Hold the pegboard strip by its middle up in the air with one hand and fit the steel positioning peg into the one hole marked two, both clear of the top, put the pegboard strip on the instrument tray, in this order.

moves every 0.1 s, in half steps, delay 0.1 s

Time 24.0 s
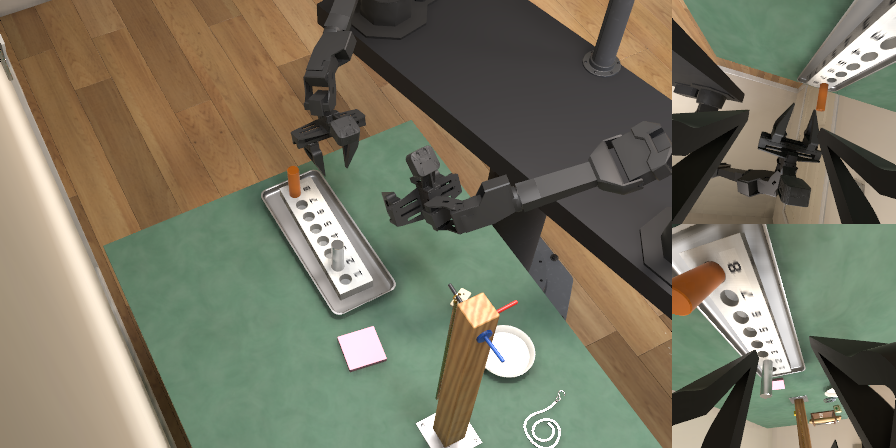C555 R499856536510594468584509554049 L527835511452544576416499446066

hold
hold
hold
hold
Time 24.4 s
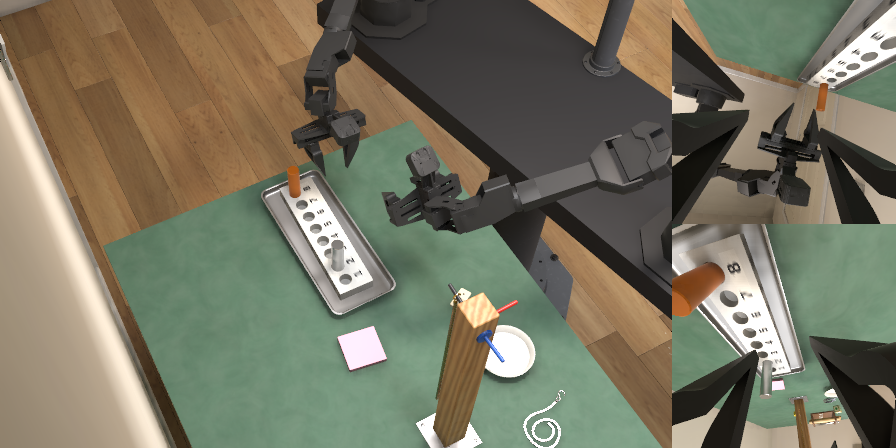C555 R499856536510594469584509554049 L527835511452544576416499446066

hold
hold
hold
hold
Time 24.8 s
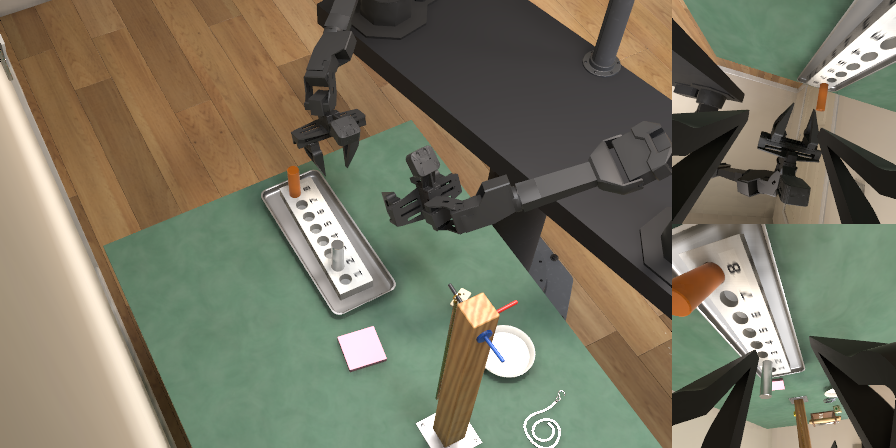C555 R499856536510594469584509554049 L527835511452544576416499446066

done
